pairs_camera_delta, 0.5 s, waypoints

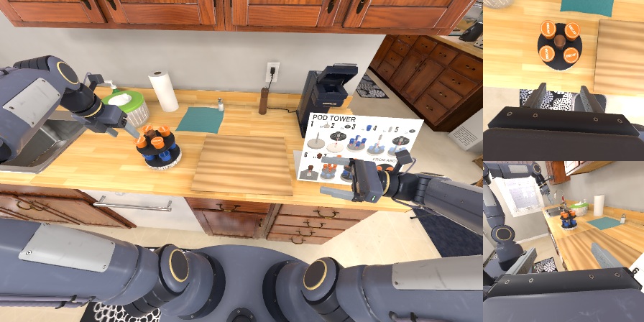R 244 38 467, -93 -14 35, 35 -68 65, 110. L -392 -91 541, 2 37 93, 100 7 -5, 67. Base. Camera 1548, 0 -63 -77

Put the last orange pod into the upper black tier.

done
